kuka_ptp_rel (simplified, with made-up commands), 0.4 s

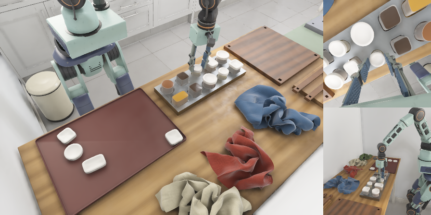R joints -54 38 -20 103 17 43 41, 416 310 75, 0 -1 -100, -26 -96 0, 47. Torso joints 399. Base. Camera 868 -256 669, -48 40 -78, 62 79 2

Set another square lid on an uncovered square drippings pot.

PTP_REL {A1 -0.02, A2 -0.09, A3 -0.03, A4 -0.01, A5 -0.04, A6 0.10, A7 0.02}
GRIP(62.9)
